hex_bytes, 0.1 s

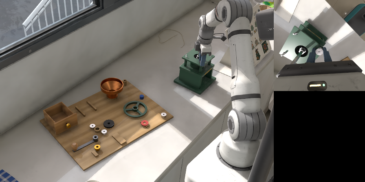R 346 1054 1521, 1 100 1, 8 1 -100, 25. Base. Camera 1233, 1 64 77, 100 -2 0

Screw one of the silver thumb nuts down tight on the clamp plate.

8007FF8007EF80AAA8FFF800800800
